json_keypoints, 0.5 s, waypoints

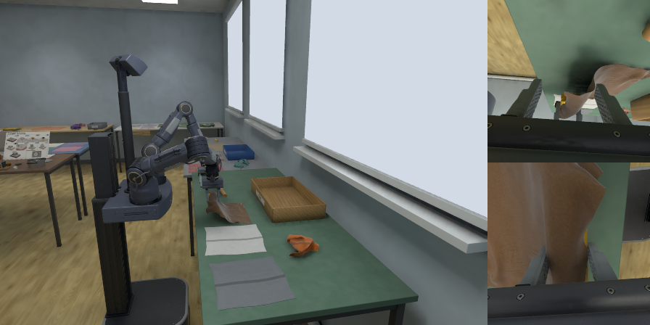R 406 -86 82, -1 0 -100, -100 -2 1, 48. L 390 120 100, 1 -68 -73, 100 2 0, 70. Base. Camera 312 -1622 688, 17 95 -25, 99 -17 0
{"right": {"points": [406.8, -85.5, 202.4, 439.9, -85.4, 82.2, 372.2, -86.5, 82.6]}, "left": {"points": [388.6, 201.5, 187.2, 435.0, 120.6, 99.4, 345.1, 118.6, 99.7]}, "base": [0.0, 0.0, 0.000]}

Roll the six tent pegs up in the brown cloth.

{"right": {"points": [407.6, -86.3, 210.9, 438.1, -85.9, 90.7, 375.3, -87.7, 91.2]}, "left": {"points": [392.9, 210.0, 195.6, 439.8, 131.5, 105.8, 350.3, 124.9, 109.8]}}
